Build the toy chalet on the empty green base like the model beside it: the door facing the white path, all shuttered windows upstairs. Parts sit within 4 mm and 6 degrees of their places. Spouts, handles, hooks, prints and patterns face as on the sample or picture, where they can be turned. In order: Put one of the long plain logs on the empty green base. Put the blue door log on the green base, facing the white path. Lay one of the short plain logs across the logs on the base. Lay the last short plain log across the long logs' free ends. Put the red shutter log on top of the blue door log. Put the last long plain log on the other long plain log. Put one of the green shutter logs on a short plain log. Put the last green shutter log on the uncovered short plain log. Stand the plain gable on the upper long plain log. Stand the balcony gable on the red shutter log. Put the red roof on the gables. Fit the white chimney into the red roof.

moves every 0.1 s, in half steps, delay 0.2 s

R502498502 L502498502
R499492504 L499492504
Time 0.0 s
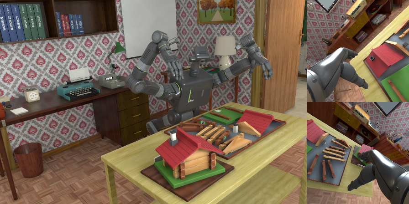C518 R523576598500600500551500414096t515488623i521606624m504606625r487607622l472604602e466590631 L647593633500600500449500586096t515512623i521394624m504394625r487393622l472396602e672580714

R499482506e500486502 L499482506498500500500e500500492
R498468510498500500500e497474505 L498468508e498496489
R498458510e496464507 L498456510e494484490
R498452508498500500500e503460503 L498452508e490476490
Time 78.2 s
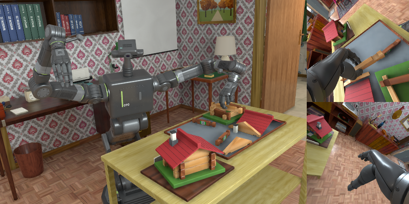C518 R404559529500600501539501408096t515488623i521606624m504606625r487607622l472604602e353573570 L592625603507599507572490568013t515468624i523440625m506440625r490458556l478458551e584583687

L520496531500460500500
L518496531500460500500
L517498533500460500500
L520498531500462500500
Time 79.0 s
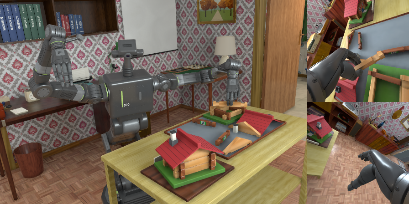C518 R404558529500600500539501408096t515488623i521606624m504606625r487607622l472604602e353573570 L602625616501600509521491597013t514468624i523440625m506440625r490457556l478458551e582605700

L518496531500462500500
L520498531500462500500e492526508
L520498531502462498500
L519500533502460498500
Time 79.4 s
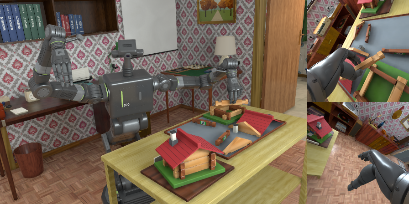C518 R404558529500600500539501408096t515488623i521606624m504606625r487607622l472604602e353573570 L606625623499600510492490599013t514468624i523440625m506440625r490457556l478458551e581615702

L518500531500460500500
L518502531500462500500
L518504529500464500500
L517512526500468500500
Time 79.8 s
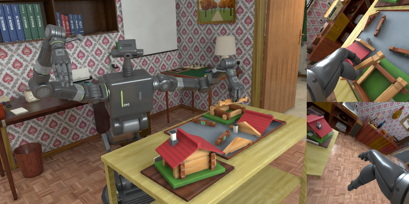C518 R404558529500600500539501408096t515488623i521606624m504606625r487607622l472604602e353573570 L610625629496600509464490593013t514468624i523440625m506440625r490457556l478458551e579620704

L512520519500474500500
L506528512
L501530504502496498500
L498520502
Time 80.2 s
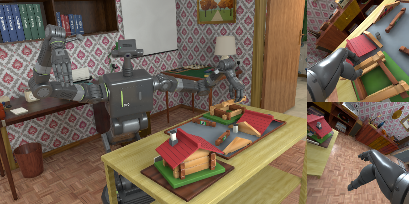C518 R404558529500600500539501408096t515488623i521606624m504606625r487607622l472604602e353573570 L614628634494600508443490582013t514468624i523440625m506440625r490457556l478458551e577626705

hold
hold
hold
Lt502486496
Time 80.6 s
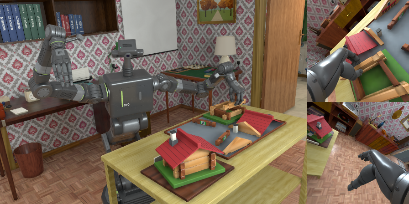C518 R404558529500600500539501408096t515488623i521606624m504606625r487607622l472604602e353573570 L614633635494599509442490581013t514468624i523440625m506440625r490457556l478458551e575629706

hold
L498496498
hold
hold
hold
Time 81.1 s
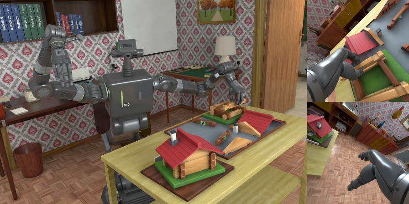C518 R404558529500600500539501408096t515488623i521606624m504606625r487607622l472604602e353573570 L614632635494599509442490581013t515468624i523440625m506440625r490457556l478458551e575628706

L498500502498500500500
L496504501495498497500
L494506501493498494500
L494508501495500495500
L496510499
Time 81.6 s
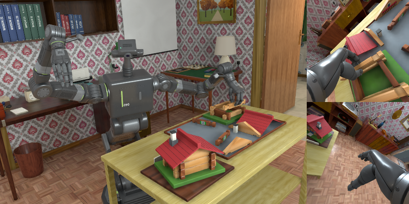C518 R404558529500600500539501408096t515488623i521606624m504606625r487607622l472604602e353573570 L613633635496600506441493581013t515468624i523440625m506440625r490457556l478458551e575630706

L498510500
L500510500
L500510502
L500510502
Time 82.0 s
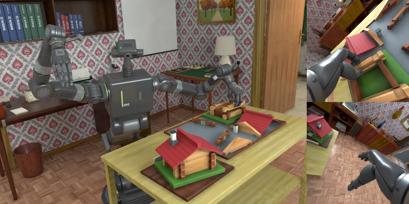C518 R404558529500600500539501408096t515488623i521606624m504606625r487607622l472604602e353573570 L613636634497600505441495581013t515468624i523440625m506440625r490457556l478458551e573633707

L498510500
L498510500
L498510500
L500510500
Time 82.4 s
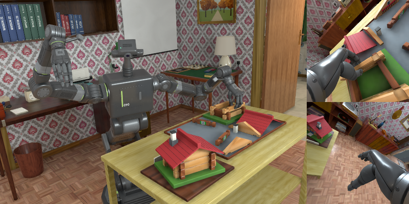C518 R404558529500600500539501408096t515488623i521606624m504606625r487607622l472604602e353573570 L613638635497600505441495581013t515468624i523440625m506440625r490457556l478458551e572635707

L500506502
L498502502
hold
hold
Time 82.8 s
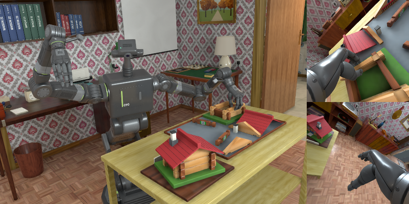C518 R404558529500600500539501408096t515488623i521606624m504606625r487607622l472604602e353573570 L613640635497600505441495581013t515468624i523440625m506440625r490457556l478458551e571636707

hold
L500498500t501493498i500504499m500504498
Lt500499500i500500501m500501500
Lt500501500i500499500m500499500
Lt500501500i500498500m500498500
Lt500502500m500498500
Lt500502500i500497500m500497500
Lt500506500i500493500m500493500r500501504l501502502
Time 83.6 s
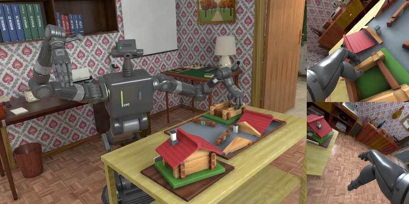C518 R404558529500600500539501408096t515488623i521606624m504606625r487607622l472604602e353573570 L613640635497600505441495581017t515470624i523438626m506438625r490457556l478458551e571636707

L498494500t500505500l500501502
L498484500r500502507l500501504
L498470500r500500504l500501503
L490458498498506500500r500499503l501502504
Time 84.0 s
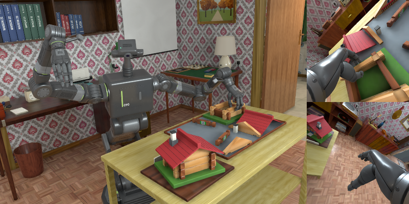C518 R404558529500600500539501408096t515488623i521606624m504606625r487607622l472604602e353573570 L613640634497600505441495581029t515475624i523431626m506431625r490458559l478459553e571636707

L479450495498516500500r500500502l501501503e513474499
L465458490498526500500l501501504
L454472486500534500500l500500502
L448484484500538500500r500501501
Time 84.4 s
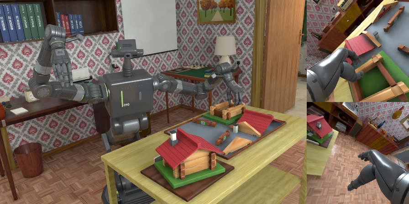C518 R404558529500600500539500408096t515488623i521606624m504606625r487607622l472604602e353573570 L610631634498600504448496585030t515476624i524431626m506431625r490458564l479461557e574632706

L448490484498540500500l500500501
L448494484498540500500r500501501
L448496484498540500500
L448498484498538502500
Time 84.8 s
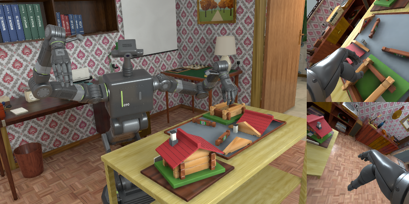C518 R404558529500600500539501408096t515488623i521606624m504606625r487607622l472604602e353573570 L601629631499600504469496595030t515476624i524431626m506431625r490460565l478461559e575630706

L448498484498538502500
L448498486498540502500
L448500486498540500500
L448502484498540500500
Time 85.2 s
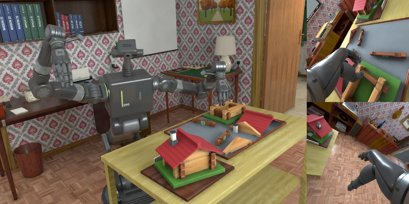C518 R404558529500600500539501408096t515488623i521606624m504606625r487607622l472604602e353573570 L589628627500600503500497600030t515476624i524431626m506431625r490460566l478461560e575630705

L448506484500538502500
L448510484500538502500
L448516484498538502500
L450524485498538502500
